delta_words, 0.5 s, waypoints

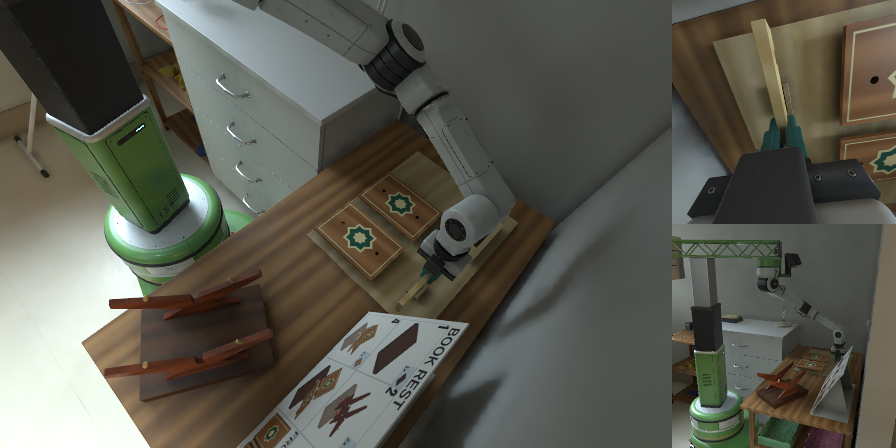R 284 715 344, 0 100 0, -70 0 71, 11. Base. Camera 776, 7 83 55, 100 -9 0

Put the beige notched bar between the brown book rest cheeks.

R left 12 up 136 near 2 ccw 2 close 11 B500500500
